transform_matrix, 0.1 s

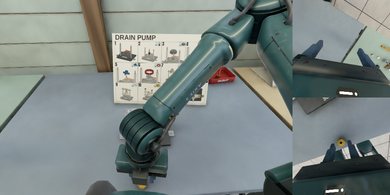R 253 -53 846, -1 1 -100, -37 -93 0, 39. L 401 348 1014, 0 0 -100, 0 100 0, 110. Base. Head -16 42. Camera 110 -23 1264, 72 -20 -67, -27 -96 0
right matrix: 0.929 -0.370 -0.007 0.253 -0.370 -0.929 0.007 -0.053 -0.009 -0.004 -1.000 0.846; gripper: 0.039
left matrix: -1.000 -0.001 0.000 0.401 -0.001 1.000 0.000 0.348 0.000 0.000 -1.000 1.014; gripper: 0.110
base: 0.000 0.000 0.000
head: -0.274 0.729

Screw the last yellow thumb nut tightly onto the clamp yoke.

right matrix: 0.997 -0.077 -0.010 0.251 -0.077 -0.997 0.004 -0.052 -0.010 -0.003 -1.000 0.838
left matrix: -1.000 -0.001 0.000 0.402 -0.001 1.000 -0.001 0.348 0.000 -0.001 -1.000 1.014
